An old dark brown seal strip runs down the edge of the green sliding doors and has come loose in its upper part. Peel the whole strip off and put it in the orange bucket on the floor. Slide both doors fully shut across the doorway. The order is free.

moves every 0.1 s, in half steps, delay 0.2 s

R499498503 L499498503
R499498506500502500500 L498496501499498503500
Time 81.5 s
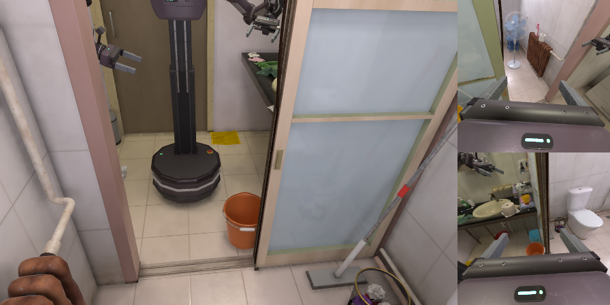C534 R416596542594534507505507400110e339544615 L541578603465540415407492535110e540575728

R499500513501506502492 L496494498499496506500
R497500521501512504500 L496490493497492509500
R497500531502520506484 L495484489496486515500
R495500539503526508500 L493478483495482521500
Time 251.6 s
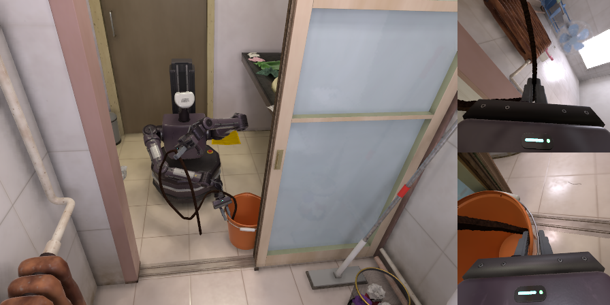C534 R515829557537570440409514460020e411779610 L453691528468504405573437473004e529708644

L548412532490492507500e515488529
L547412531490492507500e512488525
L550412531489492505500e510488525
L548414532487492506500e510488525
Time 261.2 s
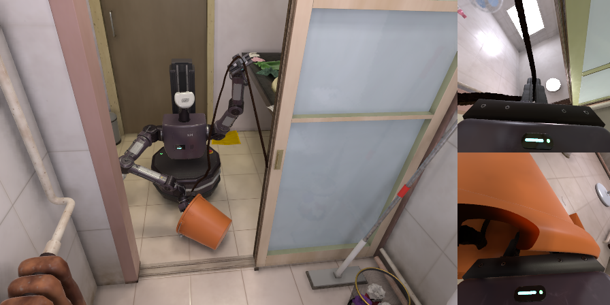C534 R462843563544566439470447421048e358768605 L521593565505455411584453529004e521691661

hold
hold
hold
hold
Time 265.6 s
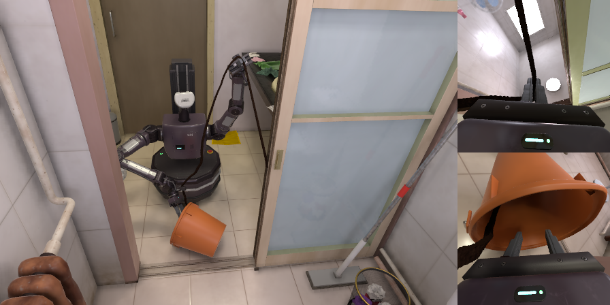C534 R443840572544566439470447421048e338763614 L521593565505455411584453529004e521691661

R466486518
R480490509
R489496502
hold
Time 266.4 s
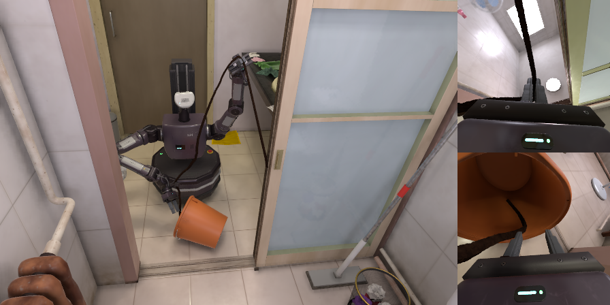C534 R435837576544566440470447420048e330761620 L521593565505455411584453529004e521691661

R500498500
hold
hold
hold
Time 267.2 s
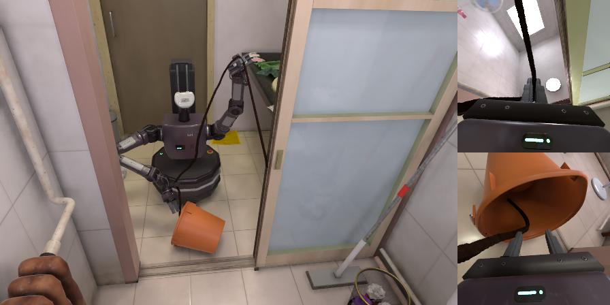C534 R435837576544566440470448420048e330761620 L521593565505455411584453529004e521691661

hold
hold
hold
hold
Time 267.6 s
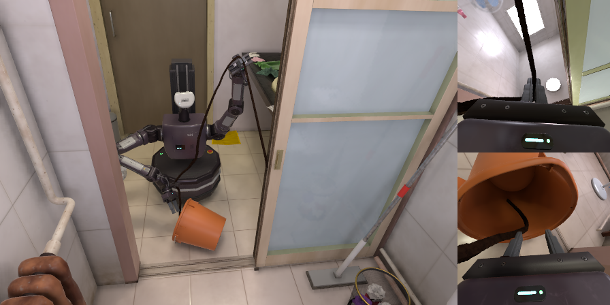C534 R435837576544566440470448420048e330761620 L521593565505455411584453529004e521691661

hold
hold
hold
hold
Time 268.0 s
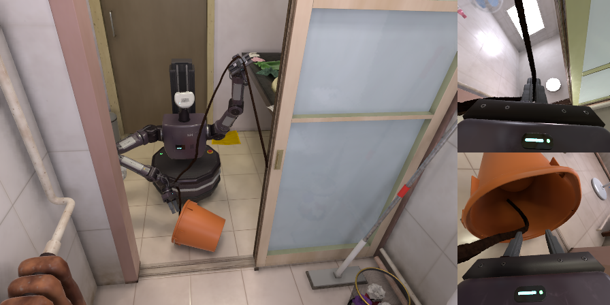C534 R435837576544566440470448420048e330761620 L521593565505455411584453529004e521691661

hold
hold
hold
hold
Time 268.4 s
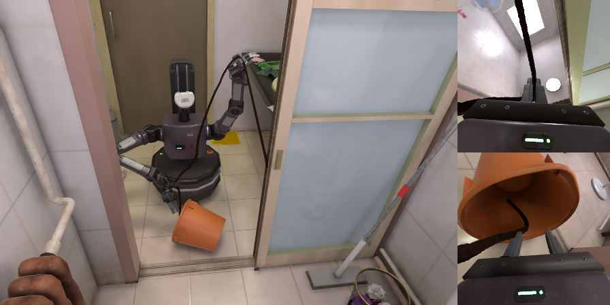C534 R435837576544566440470448420048e330761620 L521593565505455411584453529004e521691661

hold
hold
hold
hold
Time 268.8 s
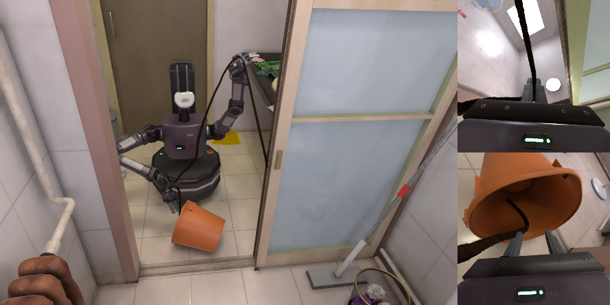C534 R435837576544566440470448420048e330761620 L521593565505455411584453529004e521691661

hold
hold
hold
R498496501502502496500
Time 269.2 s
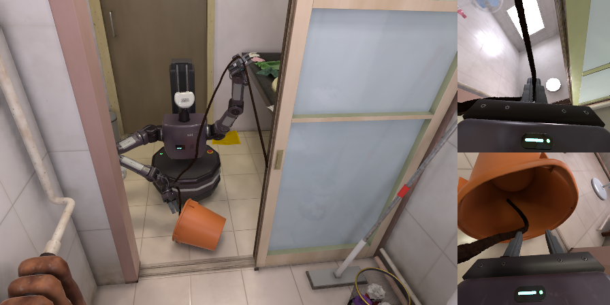C534 R435837576544566440470448420048e330761620 L521593565505455411584453529004e521691661

R498492501507506493500
R497486502513510487500
R495480503517516482500
R493480504519520478500
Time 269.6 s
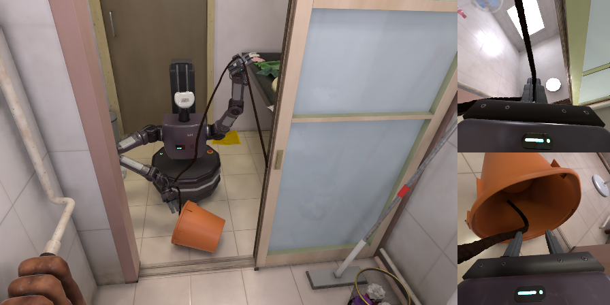C534 R434835576545567441463454419048e329761621 L521593565505455411584453529004e521691661

R492478503520520477500
R492478503522520475500
R492478506522520475500
R493478504522518475500
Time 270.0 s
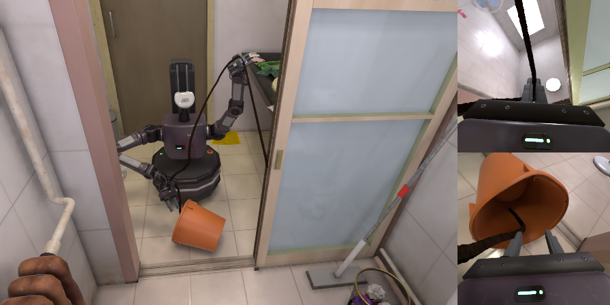C534 R433831576548568445445475421048e326760625 L521593565505455411584453529004e521691661

R492476503520518477500
R492478503521520478500
R493478504523520477500
R495478503522520475500
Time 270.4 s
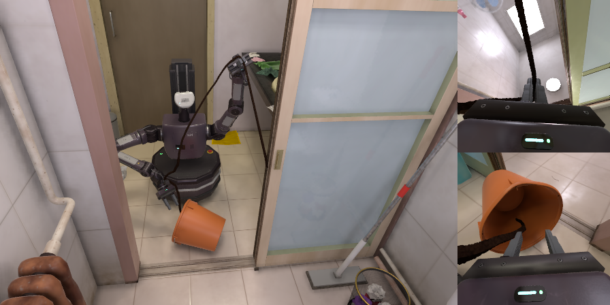C534 R431827577552568449431499428048e322759629 L521593565505455411584453529004e521691661

R494478502520520477500
R497480499520520477500
R502482496522520475503
R506488491522520475500
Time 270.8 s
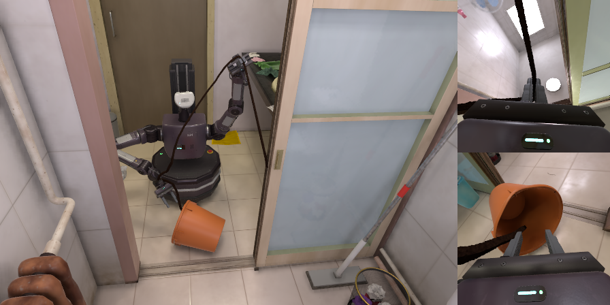C534 R430822578557566451423523441048e319759633 L521593565505455411584453529004e521691661

R508490487522520475504
R508490487522520475500
R508490487520520477500e504498495
R508490487520520477500
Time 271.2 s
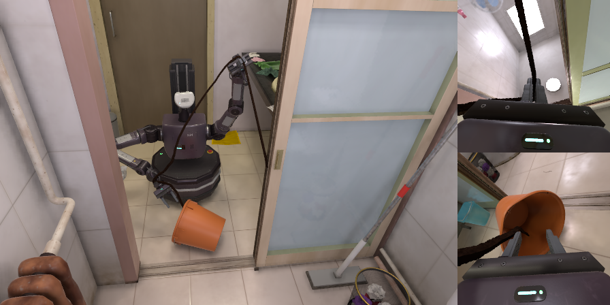C534 R432820575561564453421546459052e319760633 L521593565505455411584453529004e521691661

R509490489522518475503
R508490487522520475500
R508490487522520475500
R508490487520520477500
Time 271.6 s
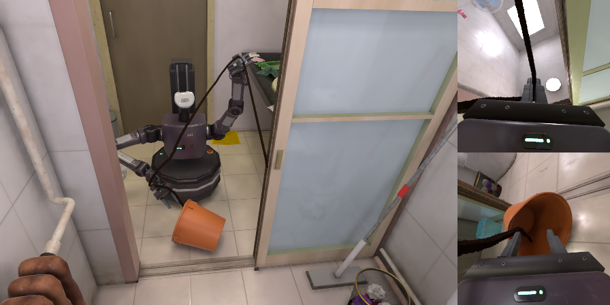C534 R434818572565560454427565480055e320760633 L521593565505455411584453529004e521691661

R507488486520520477500
R508490487521520474503
R508490487521520474504
R508488487521520474500
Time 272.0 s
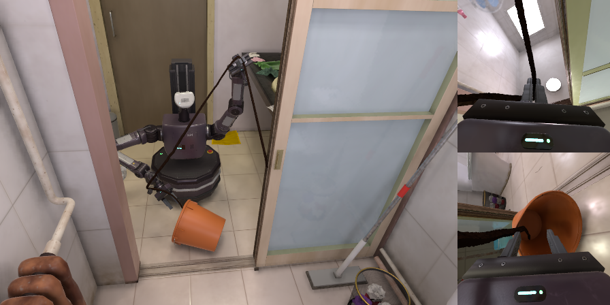C534 R436817569568556453438578503058e320761632 L521593565505455411583453529004e521691661

R508490487521520474500
R507490486521520474500
R507490486523520473503
R507490488521520474500
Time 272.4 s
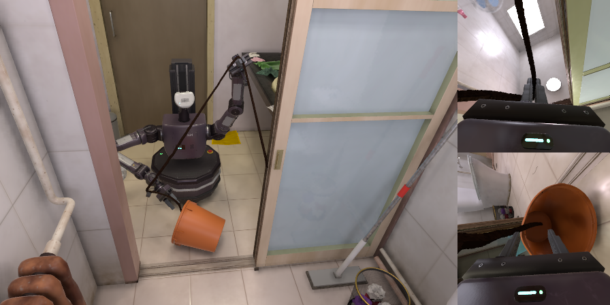C534 R437814566570551451454586524059e321763631 L521593565505455411583453529004e521691661

R507492488519518475500
R505492489514514481500
R503494493509508489500
R502494499504504495500
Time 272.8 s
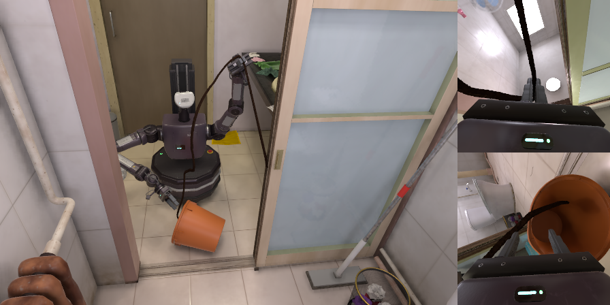C534 R439813563572547449473587542062e322765631 L521593566505454411584453529004e521691661

hold
hold
hold
hold
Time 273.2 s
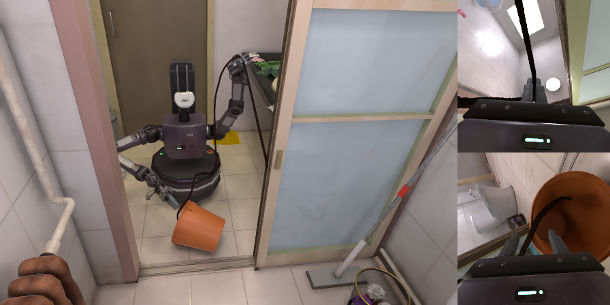C534 R439813563572546448476587544062e322765631 L521593566505454411584453529004e521691661

hold
hold
hold
hold
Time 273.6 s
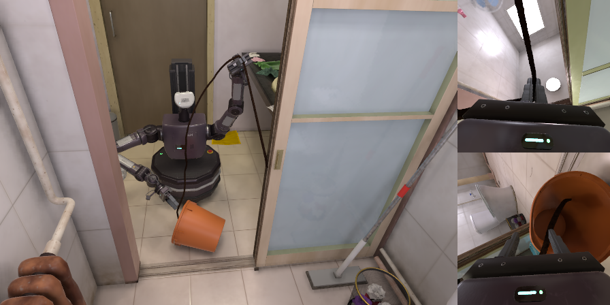C534 R439813563572546448476587544062e322765631 L521593566505454411584453529004e521691661

hold
hold
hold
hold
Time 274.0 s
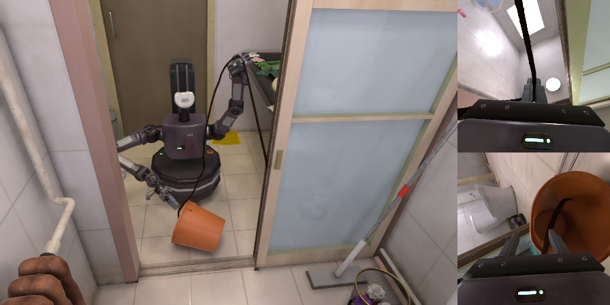C534 R439813563572546448476587544062e322765631 L521593566505454411584453529004e521691661

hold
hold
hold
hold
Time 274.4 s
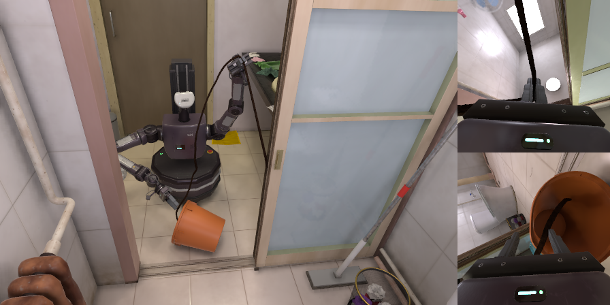C534 R439813563572546448476587544062e322765631 L521593566505454411584453529004e521691661

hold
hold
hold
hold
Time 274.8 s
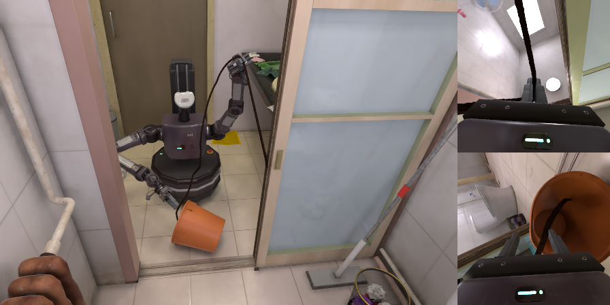C534 R439813563572546448476587544062e322765631 L521593566505454411584453529004e521691661

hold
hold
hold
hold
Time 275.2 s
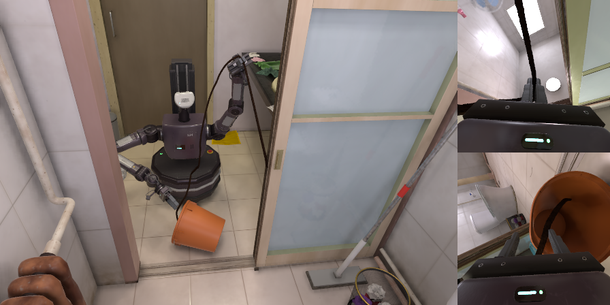C534 R439813563572546448476587544062e322765631 L521593566505454411584453529004e521691661

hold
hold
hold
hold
